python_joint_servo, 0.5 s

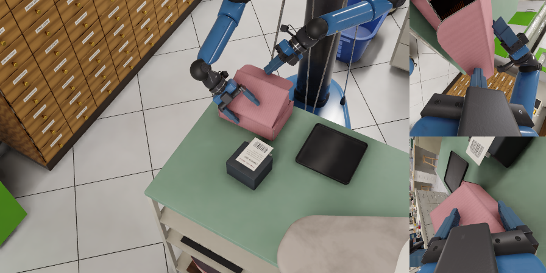R joints -4 26 52 51 -83 -45, 559 -13 910, -6 76 -64, 62 -47 -63, 90. L joints -31 -22 118 11 -46 76, 394 -12 968, 58 -51 -64, 48 -42 77, 0. Torso joints 803. Base. Camera 1505 512 2324, -45 -35 -82, -52 85 -7
right.servo_j([-0.065, 0.455, 0.900, 0.883, -1.448, -0.790])
right.gripper.move(0.090)
left.servo_j([-0.550, -0.385, 2.051, 0.187, -0.803, 1.331])
left.gripper.move(0.000)
torso.move(0.803)
base.move(0.000, 0.000, 0.000)

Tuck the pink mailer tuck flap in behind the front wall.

right.servo_j([-0.065, 0.456, 0.897, 0.882, -1.445, -0.793])
left.servo_j([-0.484, -0.375, 1.842, 0.464, -0.480, 1.031])
